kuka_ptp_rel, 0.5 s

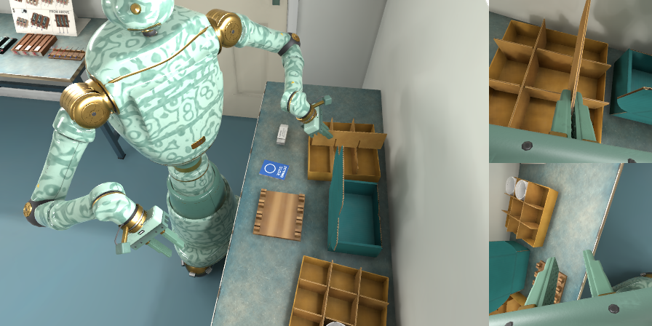R joints 11 52 -2 133 87 -100 -83, 424 -290 299, 55 26 -79, -32 -81 -49, 33. L joints 14 59 -37 125 45 -108 -57, 411 389 174, 51 43 -75, 64 -77 -1, 2. Torso joints 436. Base. Camera 832 -346 1123, -47 36 -81, 68 73 -6

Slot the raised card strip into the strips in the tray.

L: PTP_REL {A1 -0.46, A2 -0.47, A3 -0.84, A4 -1.51, A5 -2.20, A6 2.81, A7 -0.46}
L: GRIP(0.3)
